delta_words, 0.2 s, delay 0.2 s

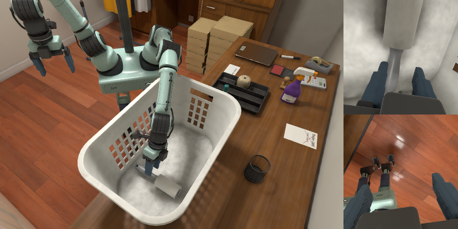R -425 482 652, 0 100 0, -98 0 -20, 94. L -80 782 406, -19 94 -28, -52 -34 -78, 40. Camera 865, 0 75 67, 100 0 0

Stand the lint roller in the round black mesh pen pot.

R right 0 L down 10 near 1 tipaway 0
